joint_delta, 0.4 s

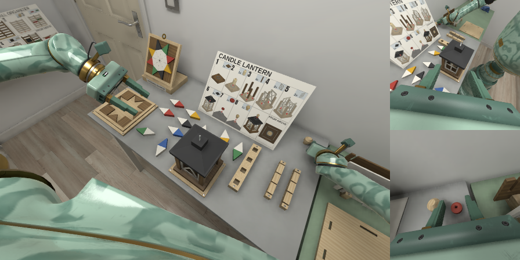R joints 50 35 -82 57 -1 -40 -68, 636 -358 834, 81 -21 -54, -25 -97 0, 46. L joints 57 88 -65 109 -60 73 -104, 370 305 1109, 7 -81 -58, -100 -8 -1, 66. Torso joints 419. Base. Head 21 54. Camera 109 26 1446, 55 21 -81, 36 -93 0

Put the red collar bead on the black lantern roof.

R493480503462467519518500 B500500500 E500500
